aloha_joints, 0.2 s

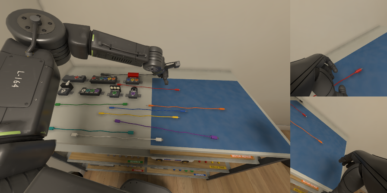R joints 115 113 -91 133 85 -78 20, 344 -419 162, 0 0 -100, 100 1 0, 81, tips 13 -10 103, 18 89 104, 3 90 105, -11 90 102, -24 88 86. L joints 116 24 -120 99 71 -44 100, 585 9 119, 2 -36 -93, -100 -9 1, 20, tips 13 -17 90, 14 -63 91, 5 -36 63, -8 -33 56, -18 -33 51. Torso joints 652. Base. Head 14 47. Camera 130 17 472, 66 16 -73, 23 -97 0
[2.022, 0.423, -2.099, 1.727, 1.237, -0.774, 1.745, 0.25, 0.013, -0.017, 0.090, 0.014, -0.063, 0.091, 0.005, -0.036, 0.063, -0.008, -0.033, 0.056, -0.018, -0.033, 0.051, 2.013, 1.973, -1.587, 2.324, 1.490, -1.360, 0.351, 1.00, 0.013, -0.010, 0.103, 0.018, 0.089, 0.104, 0.003, 0.090, 0.105, -0.011, 0.090, 0.102, -0.024, 0.088, 0.086, 0.652, 0.000, 0.000, 0.000, 0.237, 0.819]

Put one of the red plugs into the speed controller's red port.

[1.897, 0.275, -2.077, 1.528, 1.168, -0.712, 1.830, 0.25, 0.013, -0.017, 0.090, 0.013, -0.062, 0.091, 0.005, -0.036, 0.063, -0.008, -0.033, 0.056, -0.018, -0.033, 0.051, 2.013, 1.973, -1.586, 2.323, 1.491, -1.361, 0.351, 1.00, 0.013, -0.010, 0.103, 0.018, 0.089, 0.104, 0.003, 0.090, 0.105, -0.011, 0.090, 0.102, -0.024, 0.088, 0.086, 0.652, 0.000, 0.000, 0.000, 0.237, 0.819]
